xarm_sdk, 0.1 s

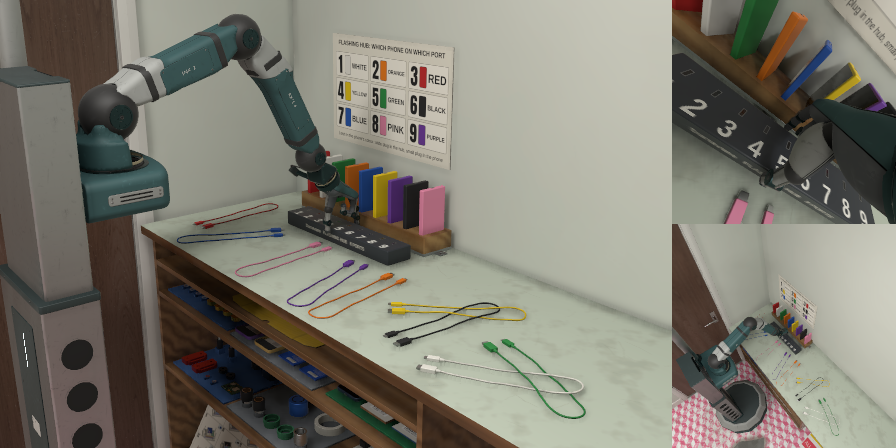R 685 70 43, 0 8 -100, 100 -2 0, 52, tips 13 3 124, 15 96 125, 6 45 63. Base. Camera -550 -1573 732, 56 76 -32, 80 -60 -1
arm.set_servo_cartesian([685.4, 69.9, 42.9, -179.7, -4.3, 88.9])
arm.set_gripper_position(461)
arm.move_thumb(13.5, 3.2, 124.5)
arm.move_index(15.1, 95.9, 125.2)
arm.move_middle(6.2, 44.5, 63.2)
base.move(0.0, 0.0, 0.0)

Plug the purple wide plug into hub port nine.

arm.set_servo_cartesian([685.7, 69.3, 42.9, -179.9, -4.5, 88.7])
arm.set_gripper_position(510)
arm.move_thumb(14.4, -1.4, 124.5)
arm.move_index(15.2, 97.6, 125.4)
arm.move_middle(6.2, 43.5, 69.9)
